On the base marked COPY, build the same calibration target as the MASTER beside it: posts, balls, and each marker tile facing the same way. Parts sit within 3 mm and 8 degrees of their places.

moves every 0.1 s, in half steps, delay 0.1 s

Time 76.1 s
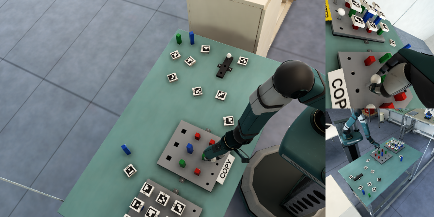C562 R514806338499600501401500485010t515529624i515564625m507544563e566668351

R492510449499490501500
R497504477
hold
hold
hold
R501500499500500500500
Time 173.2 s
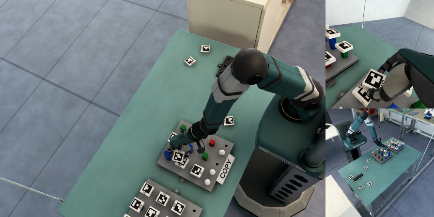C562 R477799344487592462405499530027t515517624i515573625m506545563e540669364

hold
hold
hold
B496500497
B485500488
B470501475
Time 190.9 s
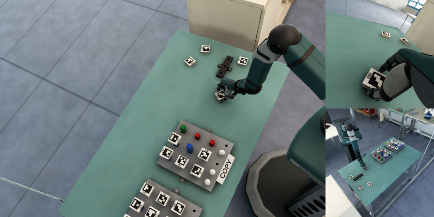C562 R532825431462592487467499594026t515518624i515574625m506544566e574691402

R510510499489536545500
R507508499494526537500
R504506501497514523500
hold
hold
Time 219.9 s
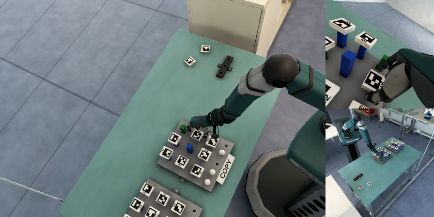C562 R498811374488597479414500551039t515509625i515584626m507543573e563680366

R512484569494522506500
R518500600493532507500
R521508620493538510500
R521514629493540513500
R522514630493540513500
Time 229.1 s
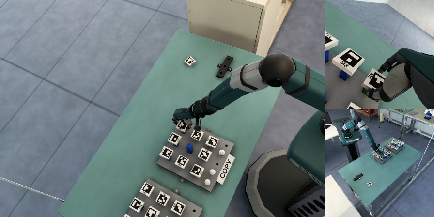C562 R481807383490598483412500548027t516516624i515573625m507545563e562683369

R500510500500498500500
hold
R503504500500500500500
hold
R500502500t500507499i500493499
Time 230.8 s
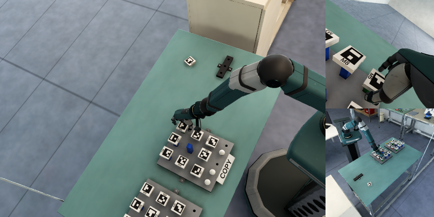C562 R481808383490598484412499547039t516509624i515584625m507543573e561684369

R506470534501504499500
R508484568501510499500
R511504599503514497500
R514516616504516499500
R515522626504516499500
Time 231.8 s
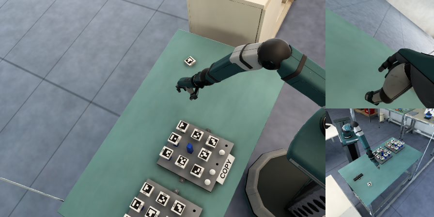C562 R487810430492599490424500565039t515510624i515584625m506544574e564690388

R518522629504512499500
R518522629504512496500
R517524627504512496500
R517524627504512499500
R518522626504510499500
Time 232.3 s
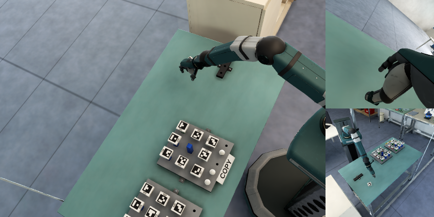C562 R490817462494600494432501573039t515510624i515584625m506544574e567704402

R517520622504510499500
R514520602503508497500
R511518576
R507510541503502500500
R504502516
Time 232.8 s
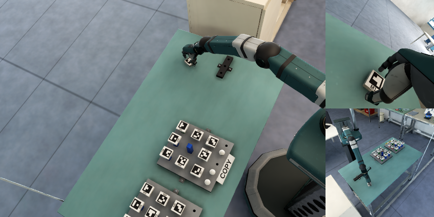C562 R494822487496600496437501578039t515510624i515584625m506544574e570725413

hold
hold
R500510503t500505500i500495500
R500518503
R499520501i500495500
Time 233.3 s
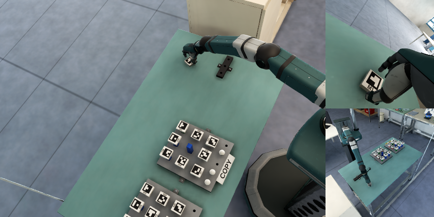C562 R494823488496600497437500578035t515512624i515581625m506544574e570728413

R499516501t500504500i500495500
R500510500i500495500
Rt500503500i500495500
Rt500504500i500495500
Rt501500500i500498500
Rt501504500i501495499m500500499
R500502500499502501500t501508499i501491498m501500497
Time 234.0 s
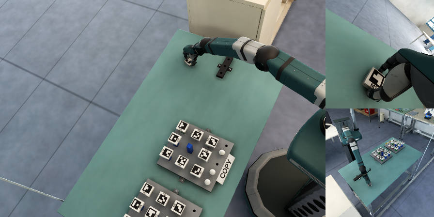C562 R494825489495600497437500578028t515517624i515575626m506544574e570731414

R501502501493516510500t501509499
R504502501487532521500t500511499i500491499m500500497
R507504501482546532500t501510499m500500497
R510506501481554541500m500500497
R511508500483556548500m500500497
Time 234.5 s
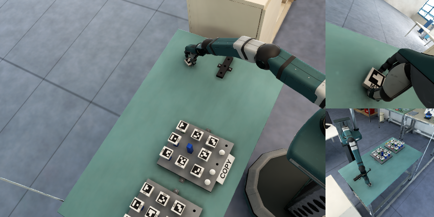C562 R494825489481598491454499589026t514518624i515574625m506544570e571729414

R511510500486552551500
R510510499491540545500m500500497
R508506500494528534500
R503492500499506507500m500500497
R497478503503486480500
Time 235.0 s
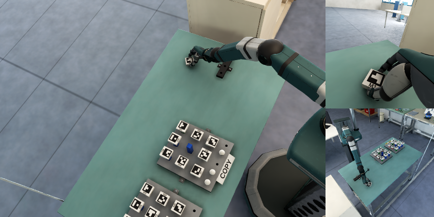C562 R495826488443582496492500600026t516518624i515574626m506544566e572724415

R492468503507468462500
R492470503509460458500m500501499
R496482501507470470500
hold
hold
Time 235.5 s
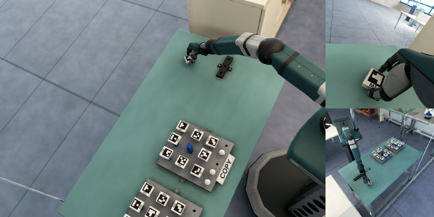C562 R494820489467594490469500595026t515518624i515574626m506545563e572722414

R500498500
R499496496t499509498i502490498
R497488472500498500500
R499478442500494500500
R497472409500490500500
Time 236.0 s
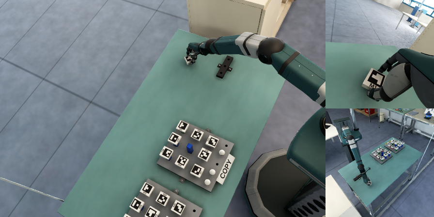C562 R494820487468594489468500595027t514517624i515573625m506545563e572719413

R496476385500486500500
R493480374499484499500
R493480371499484499500
R491480371499482499500
R492480370499482499500
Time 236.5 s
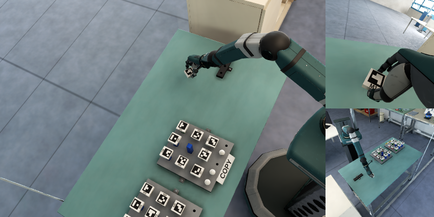C562 R494813459469594487457499590027t514517624i516573625m506545563e569700403

R492480370499480499500t502510499i500492499
R492480370499480499500
R491480368499480499500
R491480368500478500500
R491480368500478500500
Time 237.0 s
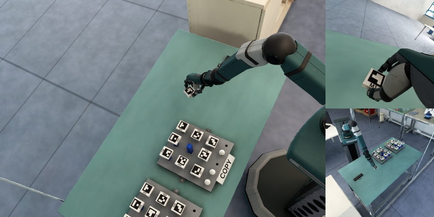C562 R493808427473594482443499582027t515518624i515574626m506545563e568686389

R491480368499478499500
R491478368499476499500
R491480368500476500500
R492480367500476500500
R492480367499474499500
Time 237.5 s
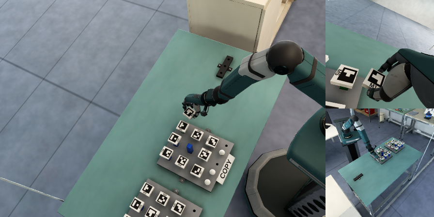C562 R491803394477595477427499569026t515518624i515574626m506545563e567678374

R492480367499474499500
R492484373500476500500
R493488391499478501500
R496492417500484500500
R497494452499490499500
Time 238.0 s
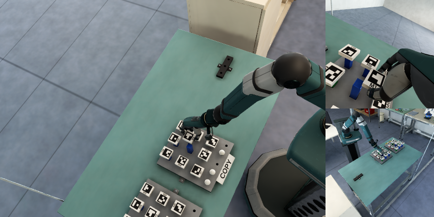C562 R490799364482595473414499552026t515518624i515574626m506545563e568673360

R499498479
hold
hold
hold
hold
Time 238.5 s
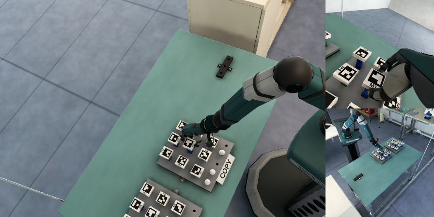C562 R490798357484595472412500548026t515518624i515574626m506545563e568673357

R499504499499502501500
R497510497497504503500
R497512497
R500510500
R500510500500500500500t499509499i501490498
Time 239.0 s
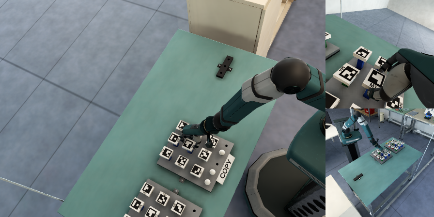C562 R489800357483594471413499549026t515518624i515574626m506545563e567674357

R500512500
R500514500
R500516500
hold
R500504500
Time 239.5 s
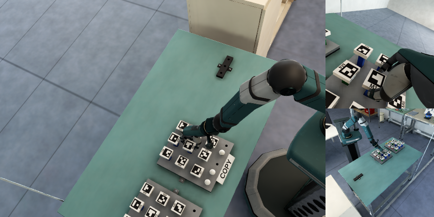C562 R489803357483594471413499549027t514517624i515573625m506545563e565676357

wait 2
Rt501507499i501493499
Rt500502500i500498500
Rt500499500i500501500
Rt500497500i500503500
Rt500495500i500505500
Rt501492500i500510500m500499505
Rt501495500i500508500m500498507
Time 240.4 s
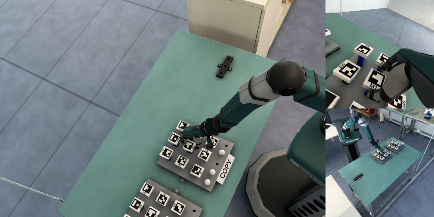C562 R489804357483594471413499549031t514514624i515577625m506545563e564677357

Ri500504500m500498508
Rt501500500m500500506
Rm500501504
hold
hold
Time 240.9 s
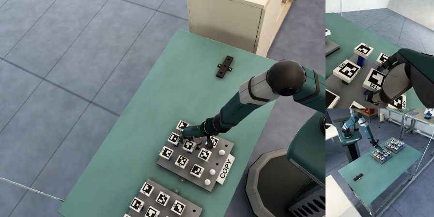C562 R489804357483594471413499549039t515509624i515584625m506543573e564677357

R500496500m500500501
R500482500
R504470504503498500500
R520468523506498497500
R539474545510498496500
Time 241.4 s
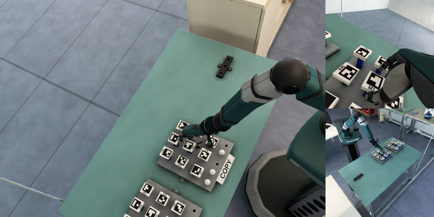C562 R490799358483594472413499548039t515509624i515584625m506543574e566674357

R556474565514498494500
R566472578516498493500
R572468584517500492500
R575468587517500492500
R573470588516500490500
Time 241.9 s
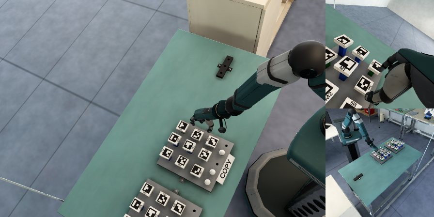C562 R505792376488598484412497547039t515510624i515584625m506544574e577665363

R572470589517500489500
R572470589516502487500
R570470585514502489500
R559476574513502490500
R545482557509502492500
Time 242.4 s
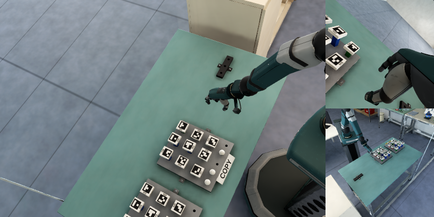C562 R523785397497600497412498548039t515510624i515584625m506544574e592657368

R525490534
R510496516
hold
hold
hold
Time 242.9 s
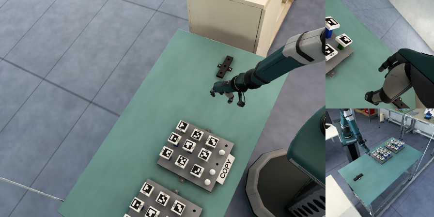C562 R528783403500600500413500549039t515510624i515584625m506544574e596656369

hold
hold
hold
hold
hold
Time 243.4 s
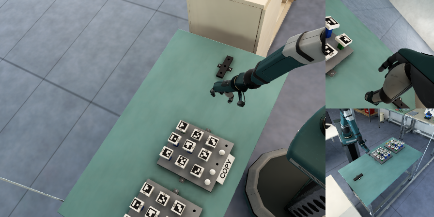C562 R528783403500600500413500549039t515510624i515584625m506544574e596656369

done
